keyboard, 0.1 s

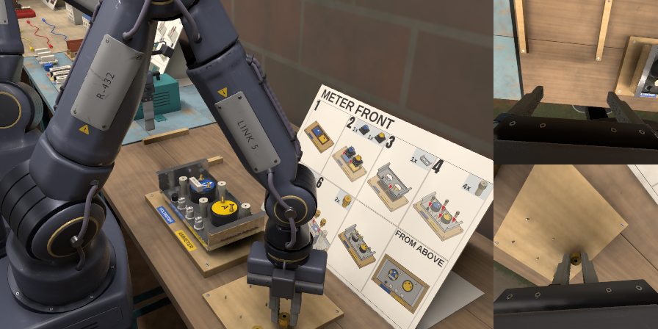R 58 561 521, 0 100 -1, 98 0 -22, 17. L -257 444 1032, 0 100 0, 53 0 -85, 110. Base. Camera 595, 0 49 87, 100 0 0

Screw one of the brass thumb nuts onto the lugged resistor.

R> a1 r7 q1 x17
